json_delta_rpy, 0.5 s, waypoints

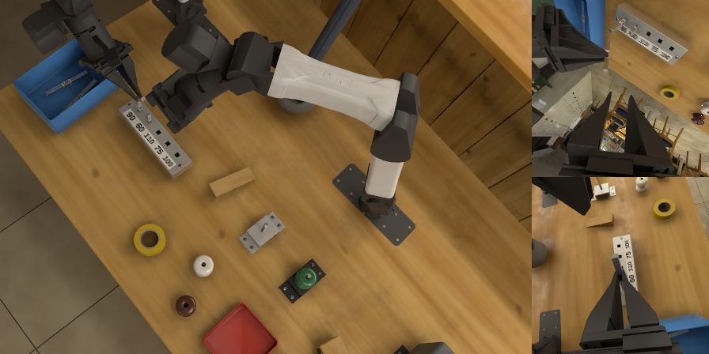R 315 -164 157, 1 68 -73, 100 -3 -2, 7. L 299 -88 218, 53 -36 -77, -1 90 -43, 26. Camera 561 275 1150, -30 -15 -94, -71 69 12

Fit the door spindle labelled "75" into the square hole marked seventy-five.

{"right": {"position": {"x": -0.3, "y": 21.4, "z": -10.9}, "rotation": {"roll": 8.0, "pitch": -1.0, "yaw": -1.2}, "grip": 0.00}, "left": {"position": {"x": 4.6, "y": -22.2, "z": -15.9}}}
